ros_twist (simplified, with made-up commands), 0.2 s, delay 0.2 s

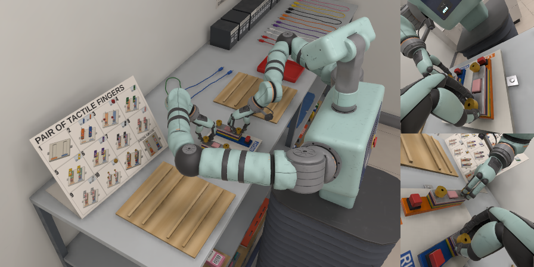R 387 -47 917, -2 1 -100, 91 40 -1, 15, tips 12 25 104, 18 52 105, 3 54 105. L 473 57 916, 0 -1 -100, 78 63 0, 16, tips 13 -26 104, 17 -55 105, 3 -53 105. Base. Camera 11 926 1847, 36 -64 -68, -87 -50 1

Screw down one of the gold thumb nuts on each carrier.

right_twist: {linear: {x: 0.002, y: 0.002, z: 0.005}, angular: {x: 0.00, y: -0.01, z: -0.05}}
right_gripper: {position: 0.001}
right_thumb: {thumb_x: 0.000, thumb_y: 0.000, thumb_z: 0.000}
right_index: {index_x: 0.000, index_y: 0.007, index_z: -0.001}
right_middle: {middle_x: 0.000, middle_y: 0.000, middle_z: 0.000}
left_twist: {linear: {x: 0.001, y: 0.001, z: -0.002}, angular: {x: 0.04, y: -0.01, z: -0.06}}
left_gripper: {position: 0.001}
left_thumb: {thumb_x: 0.000, thumb_y: 0.000, thumb_z: 0.000}
left_index: {index_x: 0.000, index_y: 0.000, index_z: 0.000}
left_middle: {middle_x: 0.000, middle_y: 0.000, middle_z: 0.000}
cmd_vel: {linear: {x: 0.000, y: 0.000}, angular: {z: 0.00}}
